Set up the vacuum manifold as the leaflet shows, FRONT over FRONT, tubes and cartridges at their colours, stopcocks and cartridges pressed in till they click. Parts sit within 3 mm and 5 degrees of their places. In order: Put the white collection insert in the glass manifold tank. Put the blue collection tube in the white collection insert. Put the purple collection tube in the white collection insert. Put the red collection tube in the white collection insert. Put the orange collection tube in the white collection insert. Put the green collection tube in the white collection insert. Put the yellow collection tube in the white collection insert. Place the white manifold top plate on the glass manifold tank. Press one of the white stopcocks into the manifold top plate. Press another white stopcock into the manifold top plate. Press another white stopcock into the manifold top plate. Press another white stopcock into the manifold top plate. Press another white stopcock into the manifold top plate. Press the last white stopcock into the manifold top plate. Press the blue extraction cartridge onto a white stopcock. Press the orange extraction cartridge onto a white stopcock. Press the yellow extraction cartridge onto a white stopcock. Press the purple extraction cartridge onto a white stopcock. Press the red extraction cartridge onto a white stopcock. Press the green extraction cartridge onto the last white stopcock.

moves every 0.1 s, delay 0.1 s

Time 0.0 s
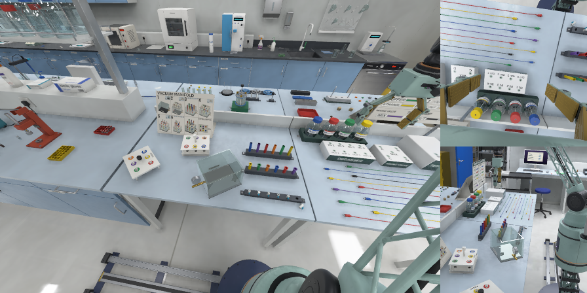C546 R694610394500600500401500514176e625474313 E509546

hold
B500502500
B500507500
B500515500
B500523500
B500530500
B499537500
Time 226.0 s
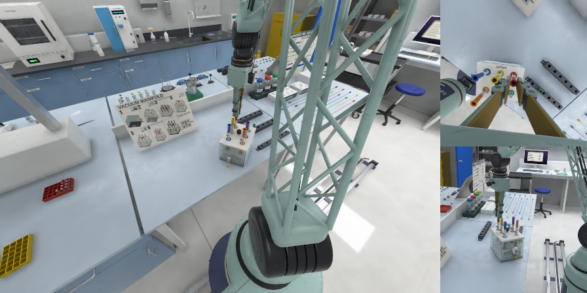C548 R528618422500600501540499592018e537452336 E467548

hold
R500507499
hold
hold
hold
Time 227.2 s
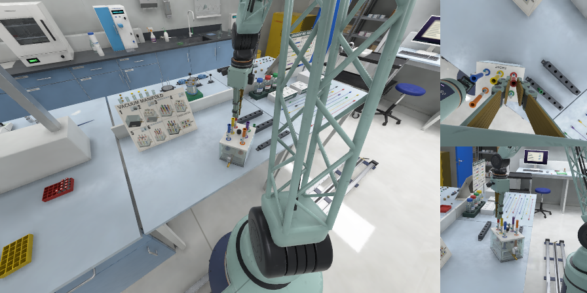C548 R528619422500600501540499592018e537453336 E467548

hold
hold
R500500500
R500502500500500500512
hold
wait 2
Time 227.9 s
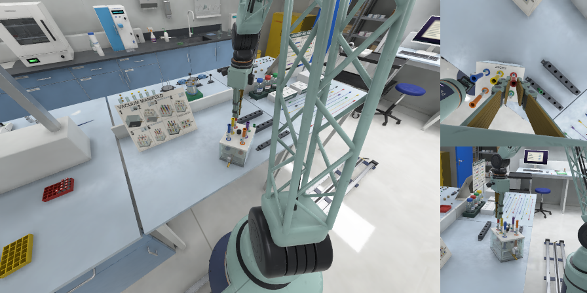C548 R528619422500600501540499592027e537453336 E467548

hold
hold
R500499500
R500494500
R500488500
R502479501
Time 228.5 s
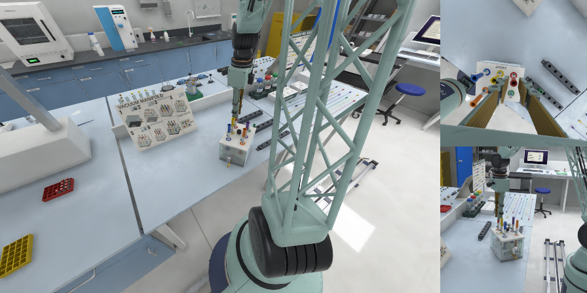C548 R528617422500600501540499592030e537452335 E467548

R505475504500500500505
R513482511
R522493518499500500500
R533505527
R540508531
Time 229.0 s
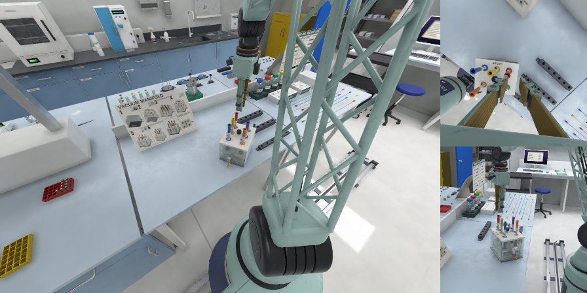C548 R537610429500600501540499592035e541452335 E467548

R543510533
R543510534
R542511534
R541512533501500498500
R534519527
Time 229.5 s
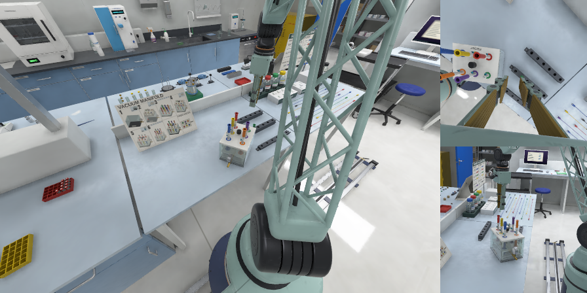C548 R556614444498600500540501592035e549458349 E467548

R525527519
R513539510
R505549504
R500555501
R499555500
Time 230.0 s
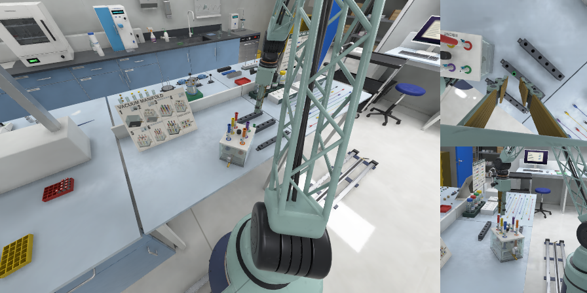C548 R565635451499600499540501592035e555470367 E467548

R499550499
R499544499
R499532499
R500520500501500500500
R500508500
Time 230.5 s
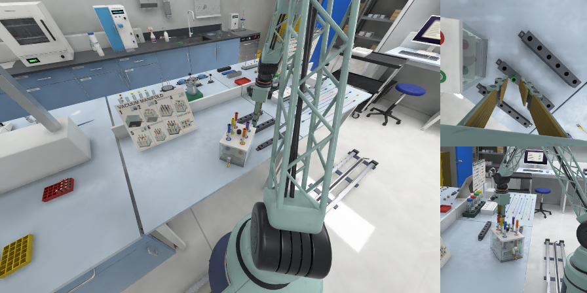C548 R565655451500600500540500592035e556479378 E467548

hold
hold
hold
hold
R500504500
R500507500
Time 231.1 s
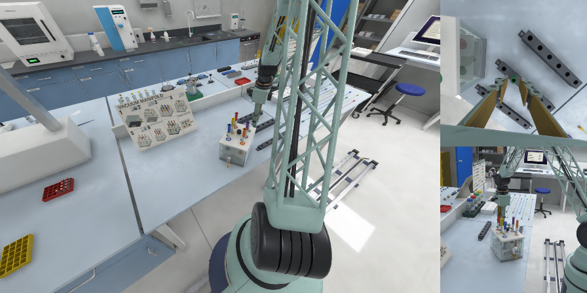C548 R565656451500600500540500592035e556479378 E467548

R500513500
R500515500
R500514500
R500510500
hold
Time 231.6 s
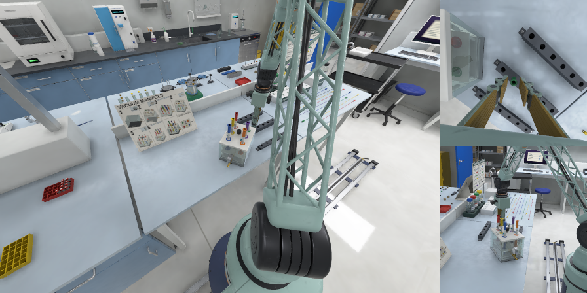C548 R565662451500600500540500592035e557483382 E467548

hold
hold
R500500500500500500465
hold
hold
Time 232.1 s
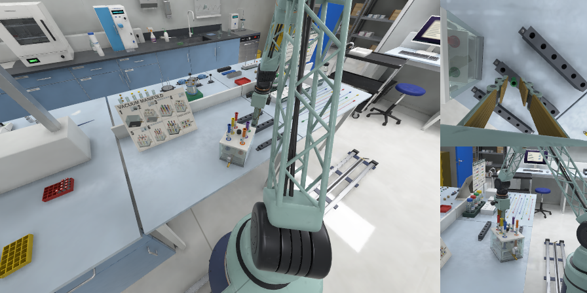C548 R565663451500600500540500592033e557483382 E467548

hold
hold
hold
R500499500
R500494500
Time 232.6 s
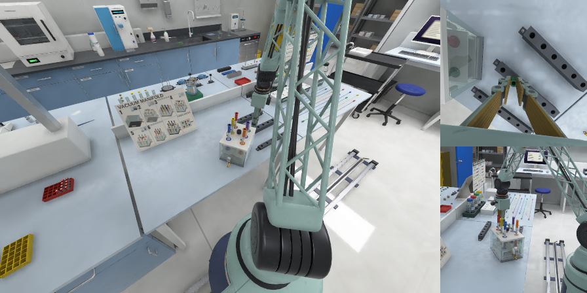C548 R565663451500600500540500592018e557483382 E467548

R500486500
R500472500
R499460499
R497450494
R493449487
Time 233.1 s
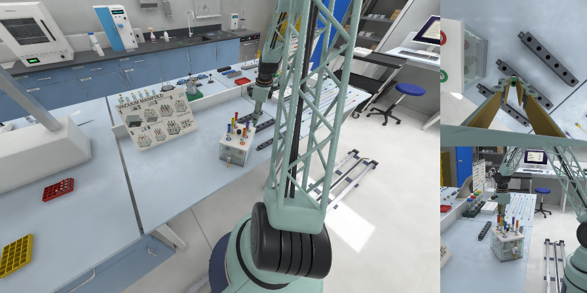C548 R565650451500600501540499592018e556477376 E467548

R488453476
R484459467
R481463462
R480464460
R480464459
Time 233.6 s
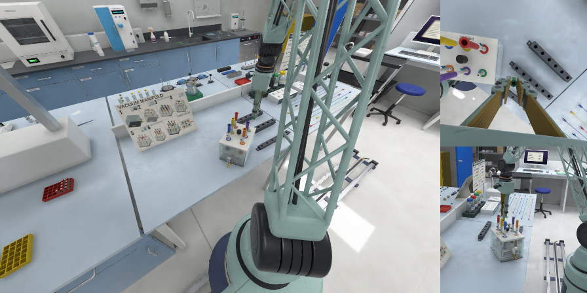C548 R556626434501600503540497592018e549458348 E467548

R481465460
R482468462
R483473466
R487485474
R491498482
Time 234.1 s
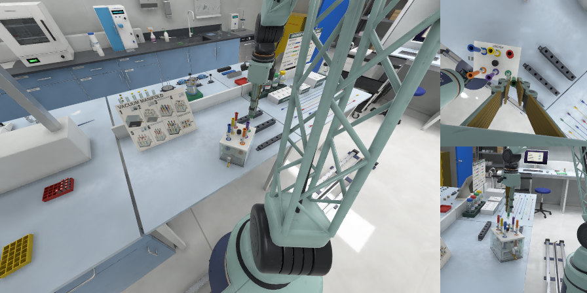C548 R548611417501600502540498592018e545449326 E467548

R495510491
R498514497
R500510500
hold
hold
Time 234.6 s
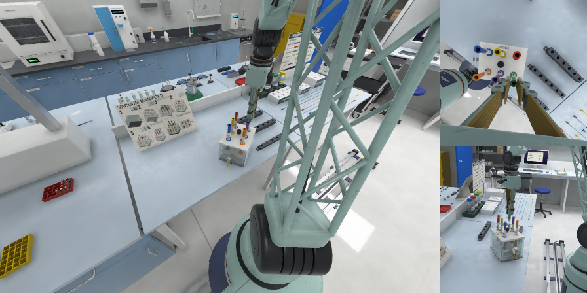C548 R547615414500600500540500592018e545449328 E467548

hold
hold
R500503499
R501506499500500501500
R501508499
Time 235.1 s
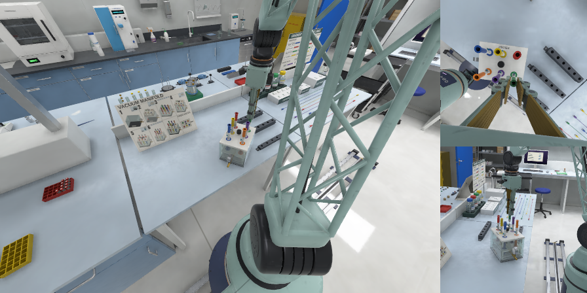C548 R547616414500600500540500592018e545450329 E467548

R501507500
R500507500
R500509500
R500510500
R500510501
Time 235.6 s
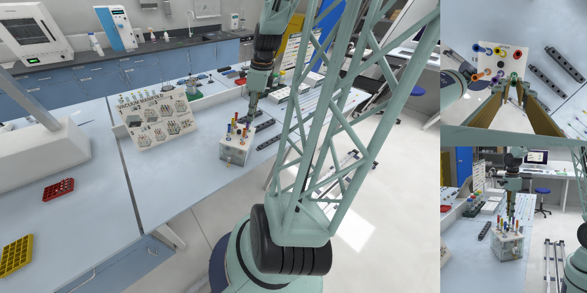C548 R547618414499600500540500592018e545450330 E467548

R500507500
hold
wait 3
R500505500
R500503500
R500500500
